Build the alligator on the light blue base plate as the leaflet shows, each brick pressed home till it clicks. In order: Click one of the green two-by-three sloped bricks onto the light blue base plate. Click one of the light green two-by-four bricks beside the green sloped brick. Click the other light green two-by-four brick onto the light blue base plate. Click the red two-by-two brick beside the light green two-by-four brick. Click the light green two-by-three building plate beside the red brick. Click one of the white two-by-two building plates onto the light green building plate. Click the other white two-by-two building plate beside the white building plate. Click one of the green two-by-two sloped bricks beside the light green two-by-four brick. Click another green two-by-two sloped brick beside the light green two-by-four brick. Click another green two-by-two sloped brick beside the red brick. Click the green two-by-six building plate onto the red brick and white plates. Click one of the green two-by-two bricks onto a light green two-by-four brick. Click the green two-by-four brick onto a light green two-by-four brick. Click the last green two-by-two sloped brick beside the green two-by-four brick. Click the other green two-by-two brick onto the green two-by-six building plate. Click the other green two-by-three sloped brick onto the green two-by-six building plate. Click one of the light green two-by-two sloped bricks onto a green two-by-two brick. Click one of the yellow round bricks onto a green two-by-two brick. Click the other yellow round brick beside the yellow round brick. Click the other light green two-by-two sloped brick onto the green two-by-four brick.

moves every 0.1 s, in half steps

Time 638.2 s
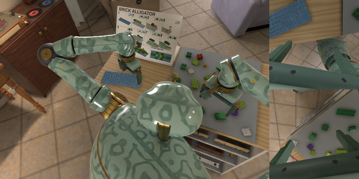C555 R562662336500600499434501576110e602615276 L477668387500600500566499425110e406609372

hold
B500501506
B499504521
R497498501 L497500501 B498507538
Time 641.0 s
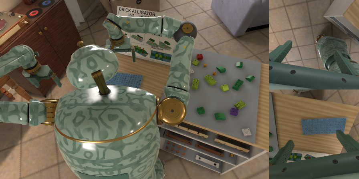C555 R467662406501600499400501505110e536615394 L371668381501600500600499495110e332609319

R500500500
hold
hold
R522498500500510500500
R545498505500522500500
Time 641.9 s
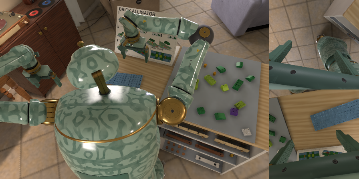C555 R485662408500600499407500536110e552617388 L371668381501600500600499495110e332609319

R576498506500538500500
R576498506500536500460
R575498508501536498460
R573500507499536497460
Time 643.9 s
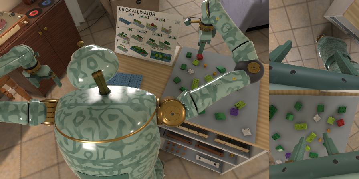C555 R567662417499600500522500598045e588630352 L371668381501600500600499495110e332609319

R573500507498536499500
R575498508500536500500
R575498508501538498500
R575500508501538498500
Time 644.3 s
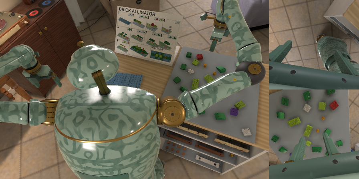C555 R583662418499600500548501588045e589631351 L371668381501600500600499495110e332609319

R572508508501536498500
R570520507501536498500
R563534507501538498500
R554546506500536500500
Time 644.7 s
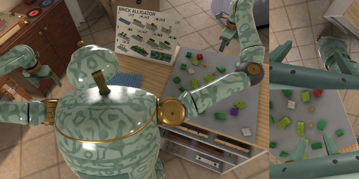C555 R598668420499600500571501571045e589633351 L371668381501600500600499495110e332609319

R544556506500536500500
R535564505501536498500
R527568504501538498500
R520572502501538498500
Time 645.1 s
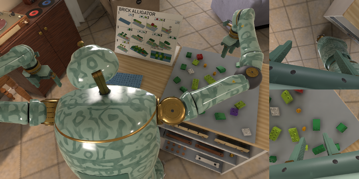C555 R605682421500600500588500548045e591639351 L371668381501600500600499495110e332609319

R513576502500534500500
R509578501500528500500
R506570502501518498500
R503558502503510499500
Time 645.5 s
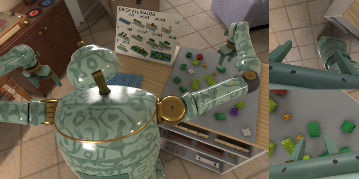C555 R607698421500600500595500531045e591645351 L371668381501600500600499495110e332609319

R500544500
R499530497
R499514497
R500502500500500500500
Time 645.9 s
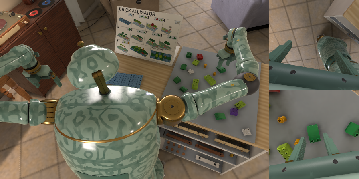C555 R607704421500600500595500530045e592647350 L371668381501600500600499495110e332609319

hold
hold
R500518500
R499536502
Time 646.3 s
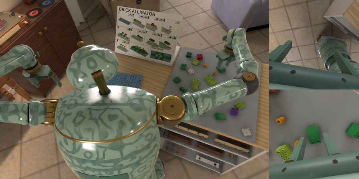C555 R607707421500600500595500530045e592648351 L371668381501600500600499495110e332609319

R499532502
R499518502
R498508499
hold
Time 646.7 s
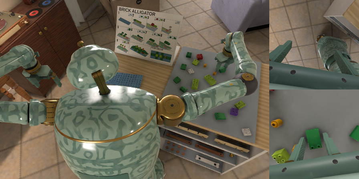C555 R607711421500600500595500530045e592649351 L371668381501600500600499495110e332609319

hold
R500498500500500500460
R500498500500500500460
R500498500500500500467
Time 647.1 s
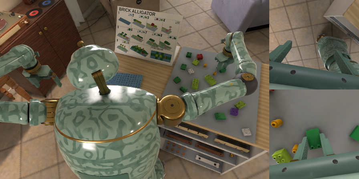C555 R607711422500600500595500530030e592649351 L371668381500600500600500495110e332609319

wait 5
R498498499
hold
hold
hold
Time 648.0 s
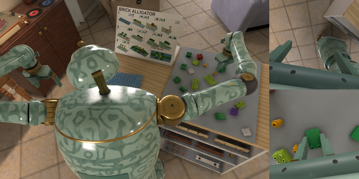C555 R607711422500600500595500530030e592649351 L371668381500600500600500495110e332609319

R501474498
R494450498
R464446499500494500500
R431456501500488500500
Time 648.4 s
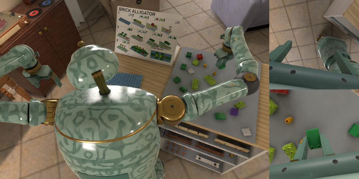C555 R602701422500600500594500533030e592647350 L371668381500600500600500495110e332609319

R407472501500484500500
R393486504500482500500e498488506
R386494504499482502500
R387498502499482502500
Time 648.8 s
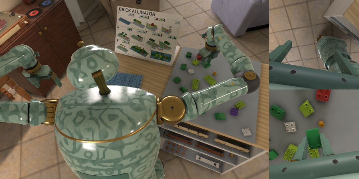C555 R579699423501600500589499545030e592645351 L371668381500600500600500495110e332609319

R387500502499480502500
R386500504499480502500
R386500504499482502500
R384500503499482502500
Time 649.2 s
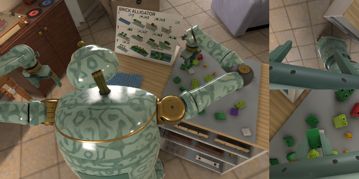C555 R554699423501600500582500557030e589644359 L371668381500600500600500495110e332609319

R384500503502480501500
R386500504502480501500
R386500504499482502500
R386500504499482502500e453490565
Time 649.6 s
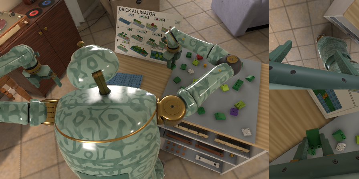C555 R530699424501600500573500568030e581643371 L371668381500600500600500495110e332609319

R387500502501480503500
R387498502502480501500
R387498502500482500500
R387498502499482502500
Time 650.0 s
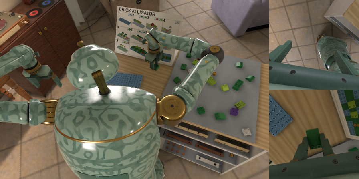C555 R505699425501600500562500578030e568642386 L371668381500600500600500495110e332609319

R387500502501482503500
R387500502502482501500
R387500505500482500500
R387498505500480500500
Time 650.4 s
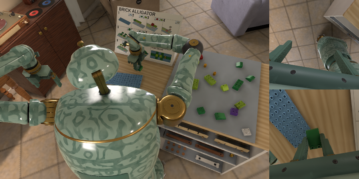C555 R480699426501600499551500586030e549641398 L371668381500600500600500495110e332609319

R388498503501480503500
R387498502501482503500
R387500502502482501500
R388500503502482501500
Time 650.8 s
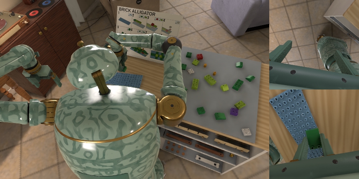C555 R456699427501600499538500592030e527641404 L371668381500600500600500495110e332609319

R392502506502482501500
R397504505502482501500
R413510503502484501500
R430516503502488501500
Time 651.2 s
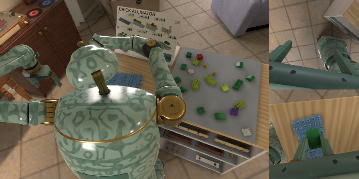C555 R435701428501600499526500596030e504641404 L371668381500600500600500495110e332609319

R456522504
R479524502502496501500
R493516503
hold
